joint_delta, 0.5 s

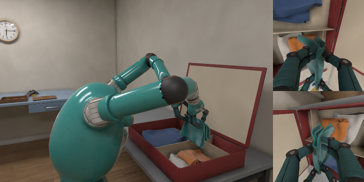R joints 123 64 -90 110 91 -56 -128, 540 -64 253, 40 31 -87, -81 -32 -49, 5, tips 0 -10 142, 12 13 145, -12 12 145. L joints 141 49 -105 116 -95 69 116, 498 52 252, 52 6 -85, 80 31 51, 7, tips 0 13 144, 12 -11 144, -12 -11 145. Torso joints 439. Base. Camera 170 -1036 608, 4 98 -18, 100 -4 0

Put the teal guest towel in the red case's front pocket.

R439504485492384588513495t500519489i500483492m500484493 L464441465471390503571493t500477488i500515493m500516493 B500500500
